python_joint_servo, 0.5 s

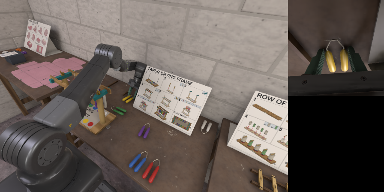R joints -14 81 29 9 93 20, 694 132 15, -42 5 -90, -12 -99 0, 46. Torso joints 448. Base. Camera 35 -351 649, 69 39 -61, 54 -83 8
arm.servo_j([-0.251, 1.420, 0.512, 0.158, 1.621, 0.343])
arm.gripper.move(0.046)
torso.move(0.448)
base.move(0.000, 0.000, 0.000)

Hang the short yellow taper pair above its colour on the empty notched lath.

arm.servo_j([-0.259, 1.361, 0.571, 0.140, 1.590, 0.342])
